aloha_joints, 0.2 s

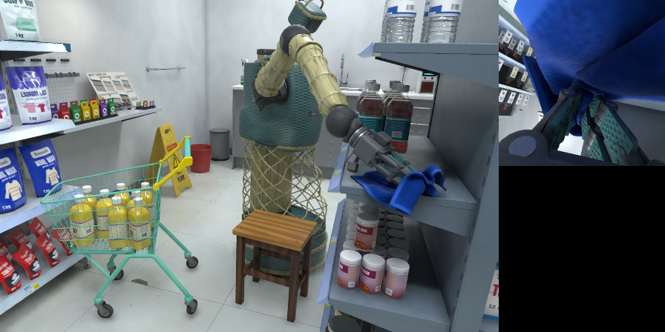R joints 121 20 -9 61 -96 28 77, 1102 -510 919, 85 18 -49, -21 98 0, 12. Torso joints 490. Base. Camera 1576 -1281 1195, -80 52 -29, 54 84 2
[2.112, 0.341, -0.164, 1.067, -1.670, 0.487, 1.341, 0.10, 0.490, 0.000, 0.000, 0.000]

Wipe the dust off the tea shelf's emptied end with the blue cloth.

[2.124, 0.360, -0.151, 1.089, -1.666, 0.475, 1.311, 0.06, 0.491, 0.000, 0.000, 0.000]
